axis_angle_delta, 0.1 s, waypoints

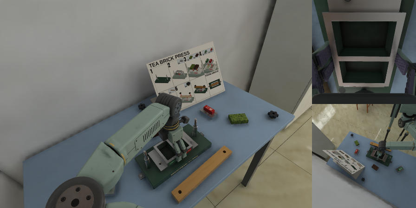R 635 -163 49, -1 0 -100, 99 -15 -1, 100. Base. Camera 326 114 665, 61 -45 -65, -67 -74 -12

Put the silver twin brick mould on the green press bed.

rotation: -0.84 -0.49 -0.25 0.5; gripper: 11.4
base: 0.1 0.0 0.0
